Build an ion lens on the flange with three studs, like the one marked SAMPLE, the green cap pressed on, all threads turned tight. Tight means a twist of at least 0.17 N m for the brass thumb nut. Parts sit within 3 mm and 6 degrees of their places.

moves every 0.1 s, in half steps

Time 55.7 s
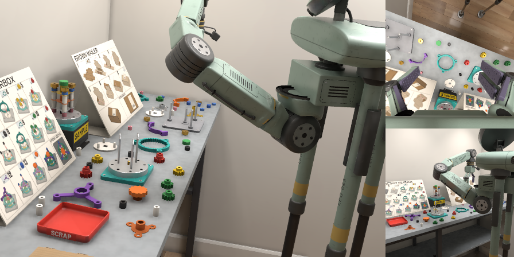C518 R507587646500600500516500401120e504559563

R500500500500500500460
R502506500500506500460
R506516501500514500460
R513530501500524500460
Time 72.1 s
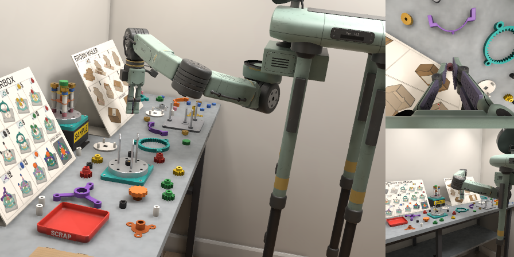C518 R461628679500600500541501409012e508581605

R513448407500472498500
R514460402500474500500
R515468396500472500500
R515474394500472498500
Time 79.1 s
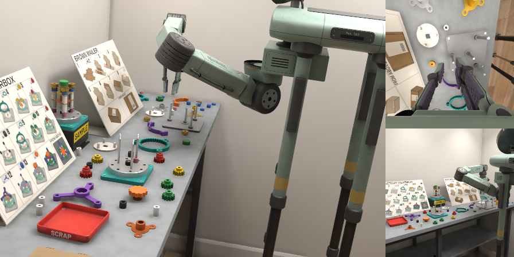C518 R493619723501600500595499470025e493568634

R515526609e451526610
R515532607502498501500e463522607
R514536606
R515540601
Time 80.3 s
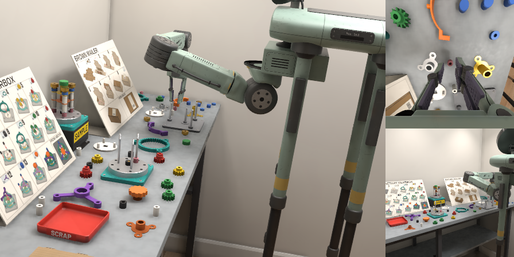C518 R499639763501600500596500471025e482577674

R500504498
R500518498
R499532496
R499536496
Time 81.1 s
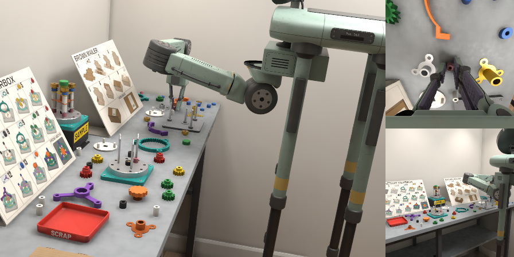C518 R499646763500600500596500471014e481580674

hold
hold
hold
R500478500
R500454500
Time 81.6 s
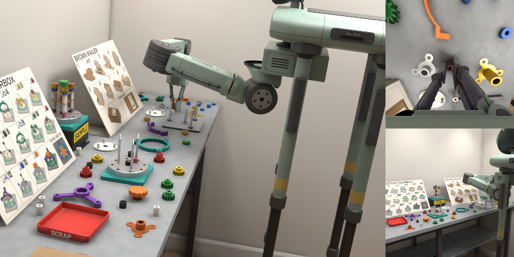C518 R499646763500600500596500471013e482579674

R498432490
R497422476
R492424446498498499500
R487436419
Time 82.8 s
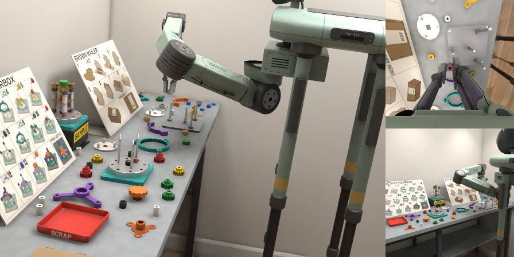C518 R492617714500600501597501474013e497573623

R483490389e563514408
R482492385500498500500e579502408
R482492387500496500500e589492416
R483492389e592492427
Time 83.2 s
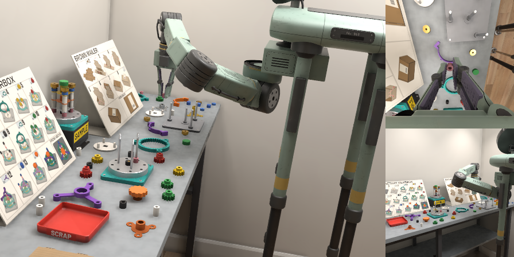C518 R487614687500600501597500476013e513575603

R482494387e590502434
R482494387498498500500e592496444
R482496387e588494455
R483496389e588486465
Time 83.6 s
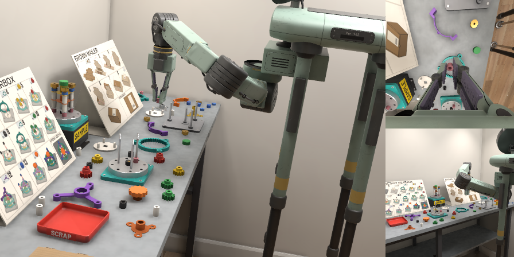C518 R484613663500600501597500477013e533574590

R481498391498498500500e578496472
R481498390e564508477
R483498391500498500500e564494485
R483498389e559492488
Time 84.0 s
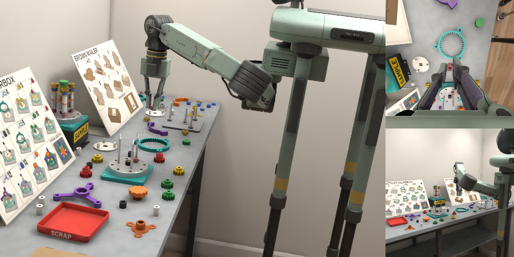C518 R480613642500600501598500478013e549574585

R483498389498498500500
R480500388e537498493
R481502390498496500500e535484500
R483502391e524494499
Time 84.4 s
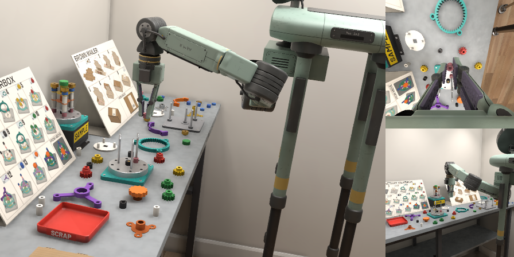C518 R476612615500600501598500480013e558573583

R483504389498498500500
R481506390
R481506398498498500500
R483508408
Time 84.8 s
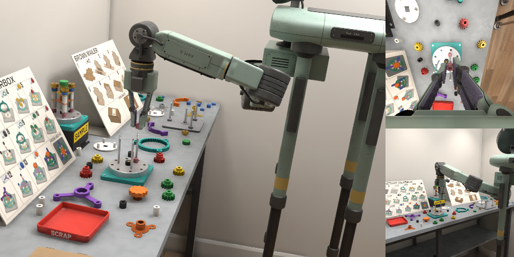C518 R472613591500600501598500482013e559576582

R489512435498498500500
R493512463
R494508483
hold
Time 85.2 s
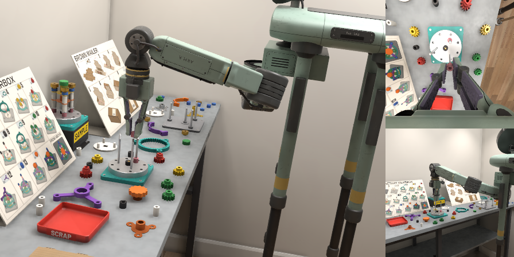C518 R471615581500600500598500483013e558578582

hold
hold
R500504500
R500510500
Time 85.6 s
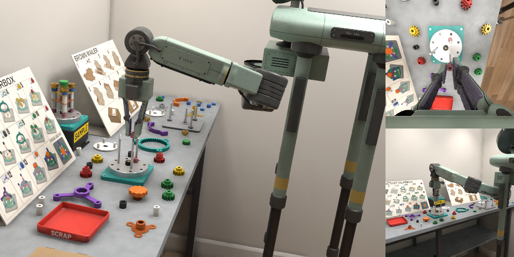C518 R471616581500600500598500482013e558578582

R500516500
R500524500
R500544500
R500562500
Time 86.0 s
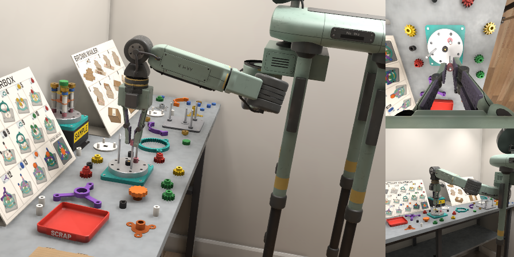C518 R471623581500600500598500482013e558581581

R500574500
R500574500
R498560500
R500542500500500500510
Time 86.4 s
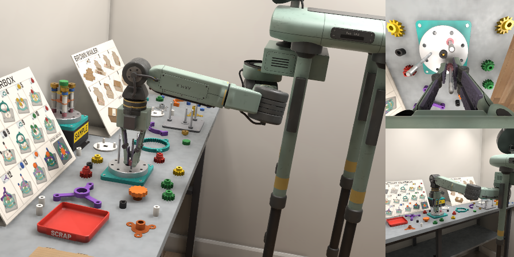C518 R471637581500600500598500483013e560588579

R500522500500500500506
R500508500
hold
hold
hold
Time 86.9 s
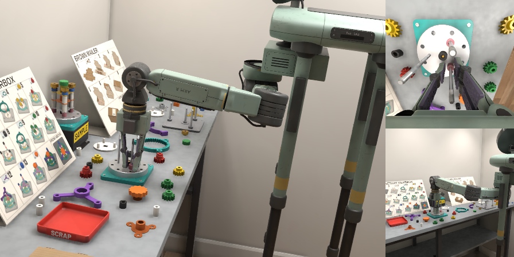C518 R471639581500600500598500483019e560590579

R500480500
R500454500
R500426500
R500406500
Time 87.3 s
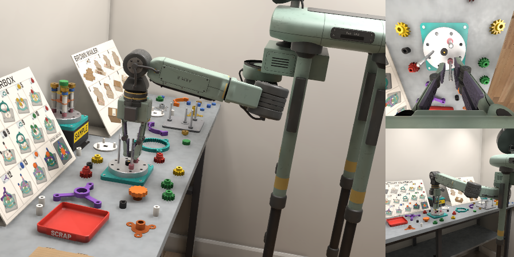C518 R471628581500600500598500483019e559585580

R498396500
R499400502
R499422515500494500500
R499438533500488498506
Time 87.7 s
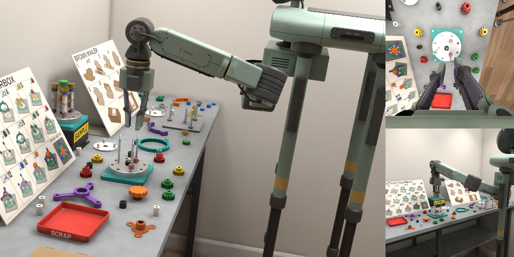C518 R470610582500600500599500484019e557575583

R498454564500484498500
R496464589500482498500
R495476604501480496500
R494484608501480496500e471480515
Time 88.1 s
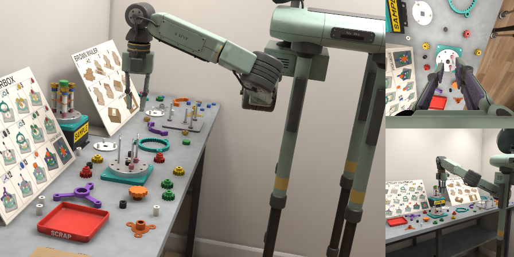C518 R470601603503600500600497499025e553568586

R495488610501480498500e463494510
R495492610501480498500e459500509
R495496610501480498500e454500513
R494498608501482498500e450502516
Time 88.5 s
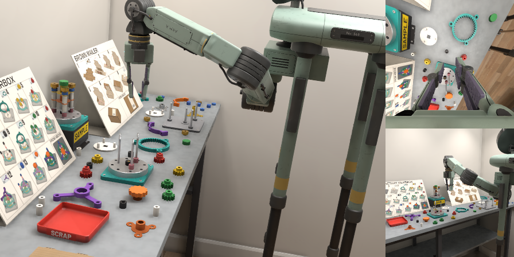C518 R469600624504600500599496512025e545566589

R494498608503482497500e447500518
R495500612503480497500e444496523
R495502612501480498500e448486531
R496502608501480498500e444490533
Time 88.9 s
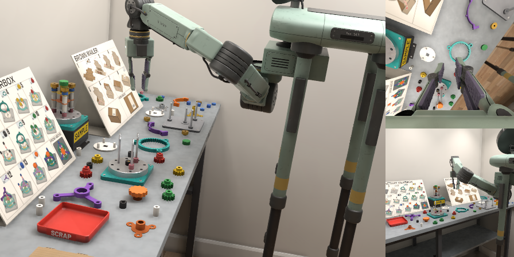C518 R468599648506600502596494526025e533565594

R494502608503480497500e443490536
R494504608504480499500
R495506610502480500500
R495506610501480498500e434502550
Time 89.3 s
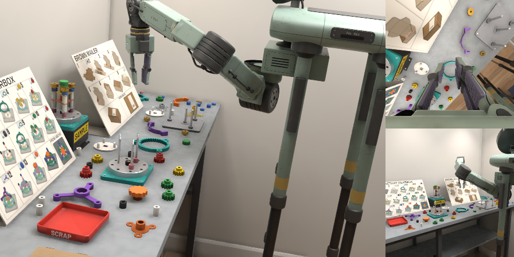C518 R466600674507600504590492542025e521561604

R494508608503480497500e432510553
R494508608504480499500e434514554
R497508610504480499500e436514560
R496510608504482499500e443504566
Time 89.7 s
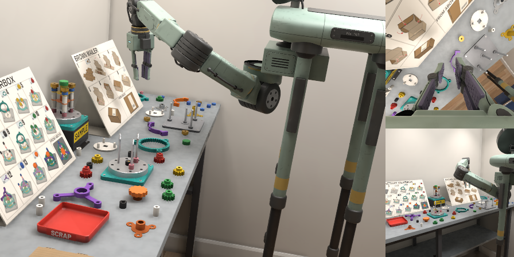C518 R466602698508599507583489555025e506563616

R493512610502480500500e443508573
R495510610502480500500e443516575
R495514612504480499500e452510579
R494514608504480499500e465500578
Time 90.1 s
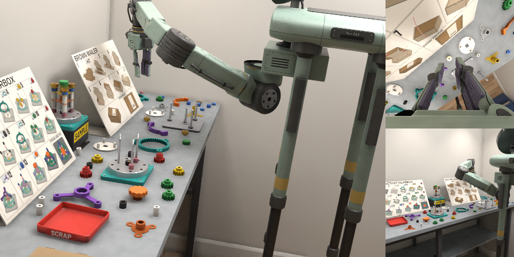C518 R464605719508599509575488565025e494565633

R494514606504480499500e463512580
R495516610504480499500e461524587
R494520608504480499500e469520587
R494518608504480501500e479508589
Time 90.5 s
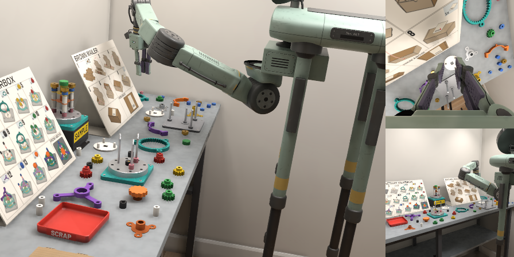C518 R463609746508599512563486576025e487568652

R494520606502480501500
R494522606502480501500
R492526609504480501500
R493526604504480501500
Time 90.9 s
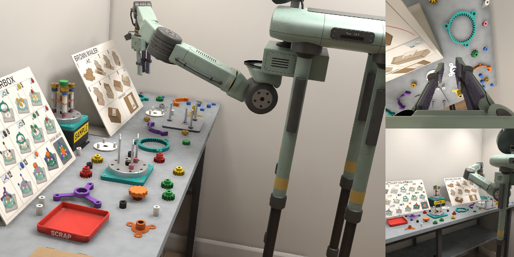C518 R462614769507599514551484585025e485570673

R494530606504480501500
R494534606504480501500
R493540602504480501500
R492544600504480501500
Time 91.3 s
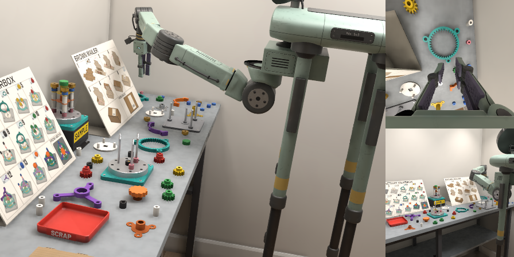C518 R462621791505598517538483591025e487574694

R493552596504480501500
R492560592504480501500
R493568578504480501500
R493568557505482503500
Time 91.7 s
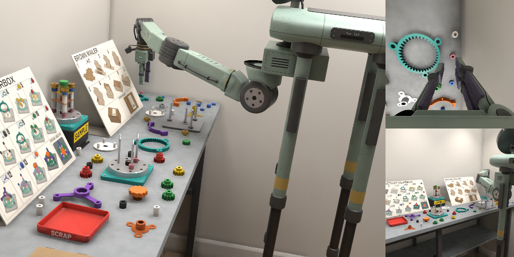C518 R461635809503598519524481595025e493583713

R494556534505486503500
R495538515502490501500
R497518505
hold
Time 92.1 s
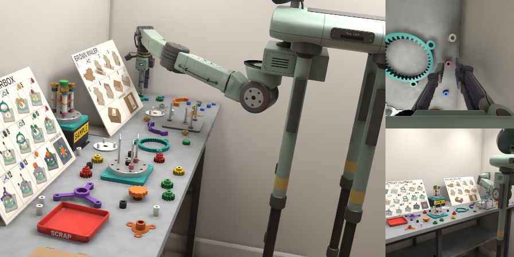C518 R461641813501598521519480596025e494587717

hold
R498502499
hold
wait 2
R500500498
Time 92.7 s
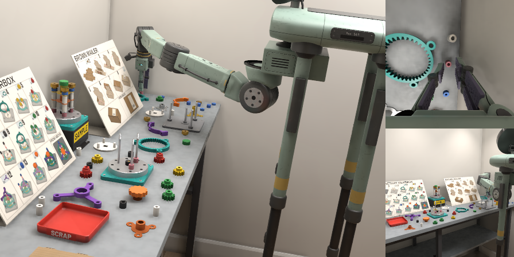C518 R460642813501598521519479596025e494587716

hold
hold
hold
R500510500
R500520500
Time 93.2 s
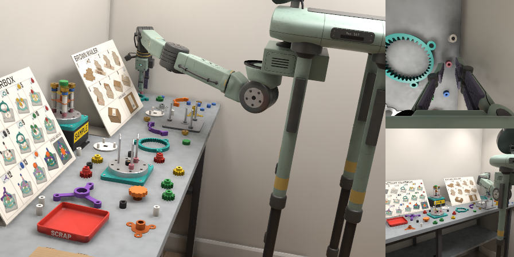C518 R460642813501598521519479596025e493587716

R500524500
R500518500500500500484
R498508500
R498504500
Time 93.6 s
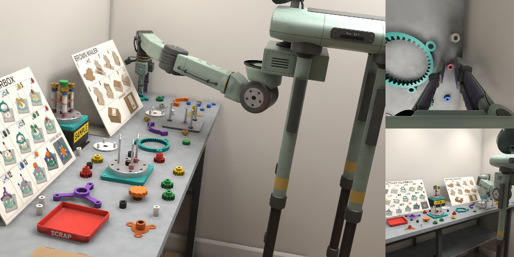C518 R460646813501598521519479596022e493589716

hold
hold
hold
R502482500
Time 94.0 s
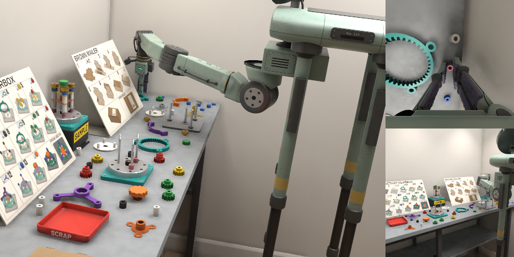C518 R460646813501598521519479596013e493589716

R501460498
R503430487500496500500
R505414470498494500500
R504414446496494501500
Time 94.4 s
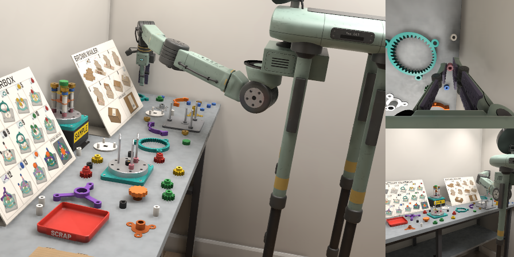C518 R461635811500598521517479596013e493582713

R503426423494494499500
R501442407494492499500
R502454401496492499500
R500464395494492499500e479474400
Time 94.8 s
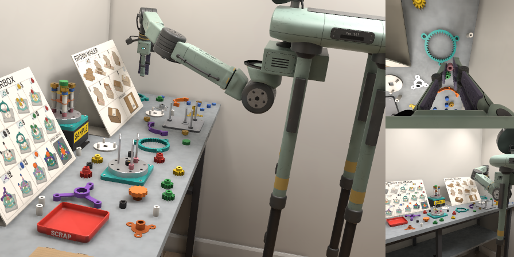C518 R461619791497598518511483598013e488572694

R500472393493492497500e480490406
R499478389493492497500e486490403
R499482389494492499500e488502404
R500484391494492499500e489514408
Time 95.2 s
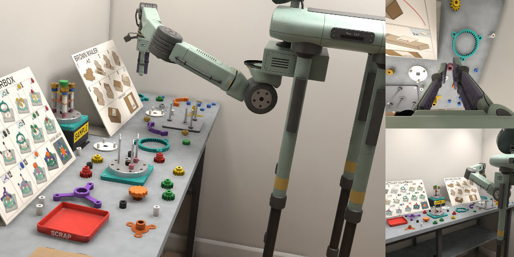C518 R461614768496599514505486599013e485570673

R497488390493492497500
R497488390493492497500
R499490387494492499500
R499492389494492499500
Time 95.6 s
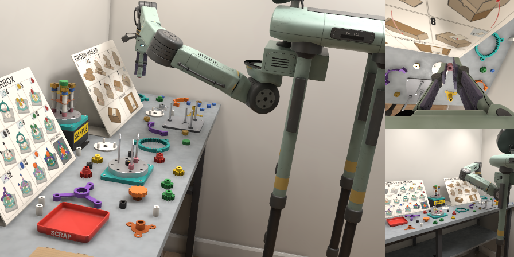C518 R461611745496599510499490600013e486569653

R499492387496492499500
R499492389495492497500
R499494387493492497500
R497496390493492497500e535506420
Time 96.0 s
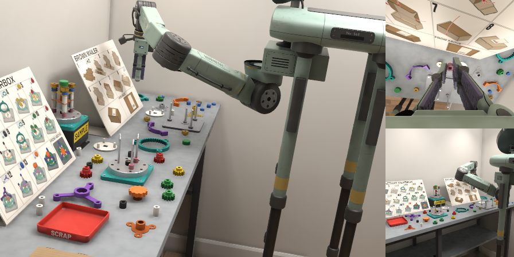C518 R461610721496600506493493600013e492568634

R499496387494492499500e539510419
R499496389496492499500
R499496387496492499500
R499498387493492497500e556494432
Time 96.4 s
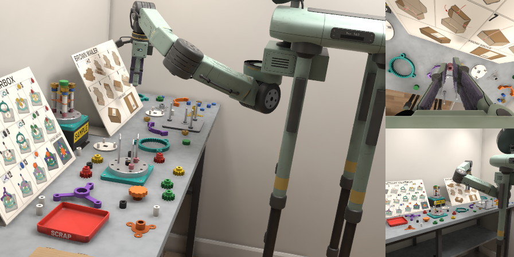C518 R461609700495600503488496599013e502570616

R499498389493492497500e559492437
R500496391496494499500e558504439
R500498391498496499500
R498498392
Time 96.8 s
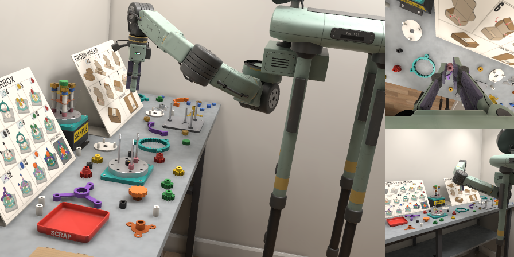C518 R461608673496600500483499599013e515571603

R498498392
R500498391498500500500e564502457
R502498391e572488463
R502498391
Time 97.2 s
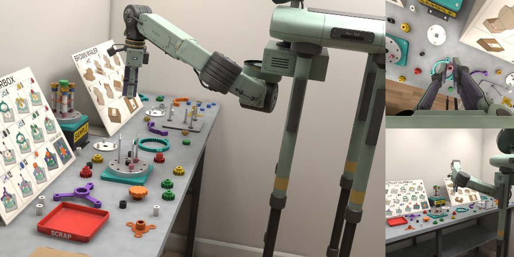C518 R461608649496600500483500598013e529572593

R500500393
R498500392
R500500391e549500481
R502500391
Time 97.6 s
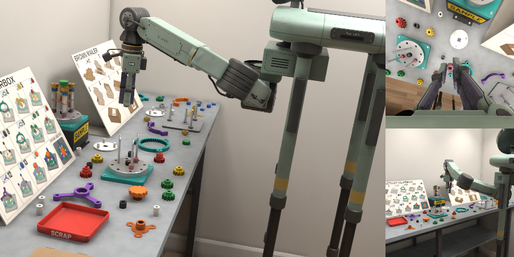C518 R461608626497600500483500598013e540574587

R502502391
R500506391e539488493
R500508393e536484496
R502514401
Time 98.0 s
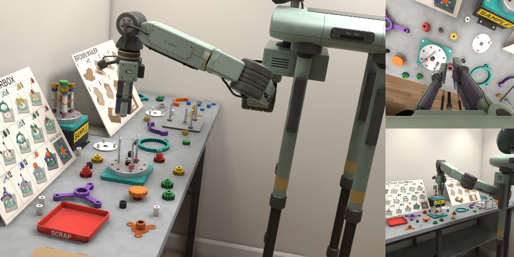C518 R461609602497600500483500598013e548573585

R499526416
R498530445
R499526476
R500516492
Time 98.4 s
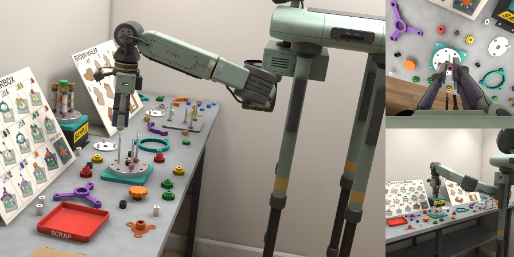C518 R461614589496600499483500598013e550577584

hold
hold
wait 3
R500500502
hold
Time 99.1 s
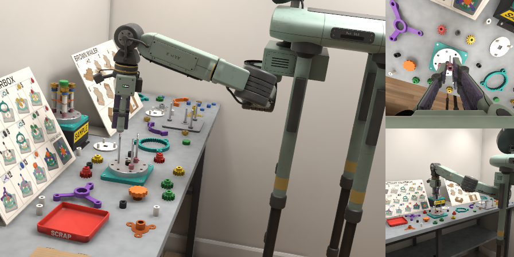C518 R461615589496600499483500598013e550577583

hold
hold
R500504500501500496500
R500510500503500493500
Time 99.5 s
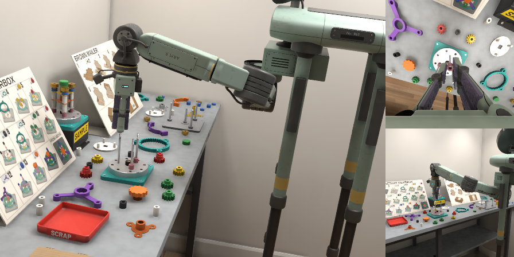C518 R461615589498600500483500598013e550577584

R500514500501500494500
R500520500
R498540500
R500560500
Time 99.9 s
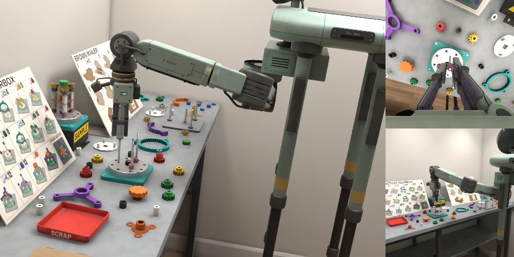C518 R461620589500600500483500598013e548579583

R500576500
R500578500
R500566500
R500544500500500500510
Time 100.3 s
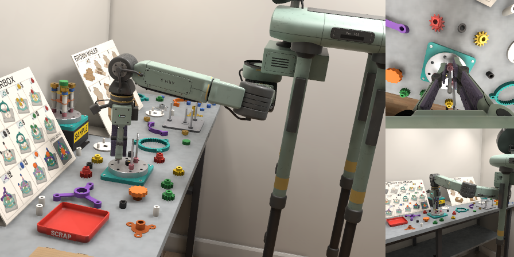C518 R461637589500600500483500598013e550587581

R500522500500500502506
hold
R500500500500500500500
hold
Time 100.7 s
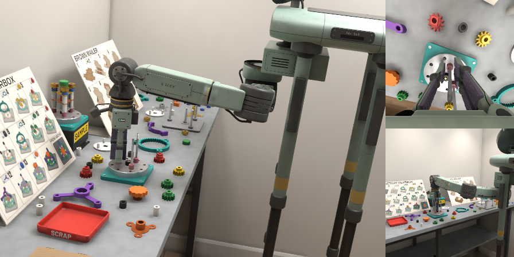C518 R461639589500600500483500598019e550588581

hold
R500480500
R500456500
R500428500
